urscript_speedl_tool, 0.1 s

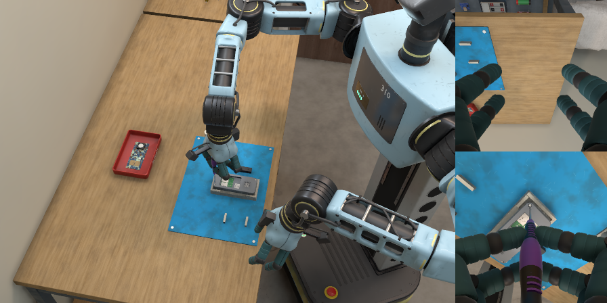R -17 1049 768, 0 100 1, -56 -1 83, 3, tips 18 -10 107, 19 9 108, -19 5 109, -19 -5 109. L 78 957 497, -34 94 7, -19 0 -98, 58, tips 19 37 131, 19 -36 131, -19 -37 131, -19 36 131. Base. Camera 1135, 0 79 62, 100 0 0

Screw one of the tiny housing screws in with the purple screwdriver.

speedl(in_tool([0.007, 0.043, -0.002, -0.02, 0.02, -2.15]), a=5) # right
rq_move(255) # right
set_thumb([0.000, 0.000, 0.000]) # right
set_index([0.000, 0.000, 0.000]) # right
set_middle([0.000, 0.000, 0.000]) # right
set_ring([0.000, 0.000, 0.000]) # right
speedl(in_tool([0.000, 0.000, 0.000, 0.00, 0.00, 0.00]), a=5) # left
rq_move(123) # left
set_thumb([0.000, 0.000, 0.000]) # left
set_index([0.000, 0.000, 0.000]) # left
set_middle([0.000, 0.000, 0.000]) # left
set_ring([0.000, 0.000, 0.000]) # left
set_base([0.000, 0.000, 0.00])
